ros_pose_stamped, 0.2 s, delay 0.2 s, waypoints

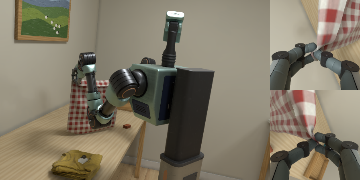R 584 -176 371, 79 16 -59, 60 0 80, 0, tips 0 -6 142, 12 7 145, -12 6 144. L 600 174 373, 77 -16 -62, -62 5 -78, 0, tips 0 6 143, 12 -6 144, -12 -7 144. Base. Camera -729 905 646, 72 -66 -19, -65 -75 12
right_pose: {position: {x: 0.5842, y: -0.1762, z: 0.3709}, orientation: {x: 0.607, y: 0.655, z: 0.366, w: 0.262}}
right_gripper: {position: 0.0000}
right_thumb: {thumb_x: 0.0000, thumb_y: -0.0059, thumb_z: 0.1423}
right_index: {index_x: 0.0115, index_y: 0.0067, index_z: 0.1448}
right_middle: {middle_x: -0.0115, middle_y: 0.0061, middle_z: 0.1443}
left_pose: {position: {x: 0.6000, y: 0.1735, z: 0.3726}, orientation: {x: -0.593, y: 0.677, z: -0.349, w: 0.262}}
left_gripper: {position: 0.0000}
left_thumb: {thumb_x: 0.0000, thumb_y: 0.0059, thumb_z: 0.1426}
left_index: {index_x: 0.0115, index_y: -0.0055, index_z: 0.1439}
left_middle: {middle_x: -0.0115, middle_y: -0.0067, middle_z: 0.1440}
base: {forward: 0.0000, left: 0.0000, turn_left: 0.000}

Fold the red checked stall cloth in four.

right_pose: {position: {x: 0.5823, y: -0.1731, z: 0.3926}, orientation: {x: 0.600, y: 0.647, z: 0.382, w: 0.275}}
right_thumb: {thumb_x: 0.0000, thumb_y: 0.0119, thumb_z: 0.1318}
right_index: {index_x: 0.0115, index_y: -0.0086, index_z: 0.1374}
right_middle: {middle_x: -0.0115, middle_y: -0.0087, middle_z: 0.1372}
left_pose: {position: {x: 0.6003, y: 0.1730, z: 0.3937}, orientation: {x: -0.588, y: 0.667, z: -0.363, w: 0.279}}
left_gripper: {position: 0.0002}
left_thumb: {thumb_x: 0.0000, thumb_y: -0.0123, thumb_z: 0.1316}
left_index: {index_x: 0.0115, index_y: 0.0074, index_z: 0.1379}
left_middle: {middle_x: -0.0115, middle_y: 0.0069, middle_z: 0.1378}
base: {forward: -0.0007, left: 0.0005, turn_left: 0.000}
